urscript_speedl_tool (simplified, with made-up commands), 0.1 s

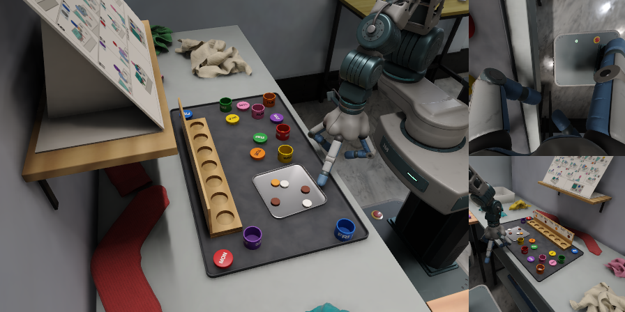R 268 645 673, -2 100 -3, 85 0 -52, 31, tips 0 -25 128, 124 0 138, 0 25 128, -125 0 137. Base. Camera 650, -1 69 73, 100 1 0

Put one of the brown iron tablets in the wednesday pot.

speedl(in_tool([-0.011, -0.005, -0.079, 0.01, -0.01, 0.09]), a=5)
rq_move(206)
set_thumb([0.000, 0.000, 0.000])
set_index([0.000, 0.000, 0.000])
set_middle([0.000, 0.000, 0.000])
set_ring([0.000, 0.000, 0.000])
set_base([0.000, 0.000, 0.00])
